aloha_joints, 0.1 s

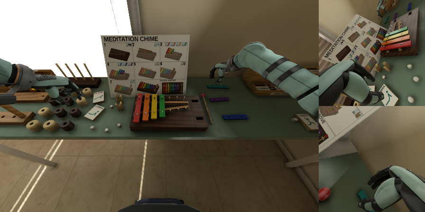R joints 84 62 -55 69 96 -68 30, 718 -294 868, 0 1 -100, 97 26 0, 35, tips 13 15 105, 18 63 106, 4 63 105. L joints 67 105 -41 120 122 -61 20, 492 301 950, 0 0 -100, -82 58 0, 17, tips 12 -19 105, 12 -60 106, 5 -37 62. Torso joints 133. Base. Head 0 34. Camera 227 1 1232, 64 0 -77, 0 -100 0
[1.165, 1.841, -0.711, 2.103, 2.132, -1.072, 0.345, 0.21, 0.012, -0.019, 0.105, 0.012, -0.060, 0.106, 0.005, -0.037, 0.062, 1.459, 1.079, -0.962, 1.202, 1.679, -1.191, 0.517, 0.43, 0.013, 0.015, 0.105, 0.018, 0.063, 0.106, 0.004, 0.063, 0.105, 0.133, 0.000, 0.000, 0.000, 0.001, 0.590]

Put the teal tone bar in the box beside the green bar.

[1.165, 1.841, -0.712, 2.102, 2.132, -1.072, 0.345, 0.21, 0.012, -0.019, 0.105, 0.012, -0.059, 0.106, 0.005, -0.037, 0.062, 1.477, 1.044, -0.983, 1.069, 1.606, -1.180, 0.599, 0.43, 0.013, 0.016, 0.105, 0.018, 0.064, 0.105, 0.004, 0.063, 0.105, 0.133, 0.000, 0.000, 0.000, 0.002, 0.589]
